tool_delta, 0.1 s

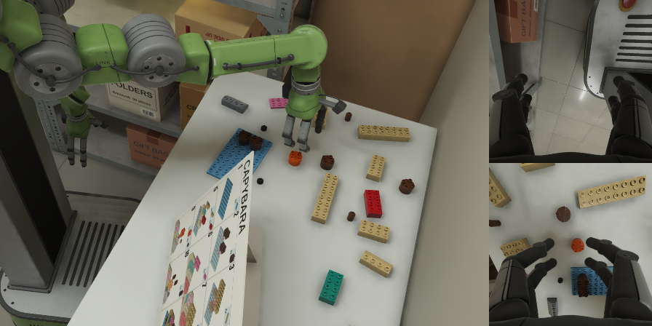R 197 929 808, 14 99 -4, -49 3 -87, 48, tips 18 -32 147, 18 32 146, -18 32 146, -18 -31 146. L -424 1330 1091, -7 99 13, -10 13 -99, 126, tips 18 74 147, 18 -74 147, -18 -74 147, -18 74 147. Base. Camera 1815, 5 79 61, 100 -6 0

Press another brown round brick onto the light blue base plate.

R517496504501501500499t500500500i500500500m500500500r500500500 L499500500
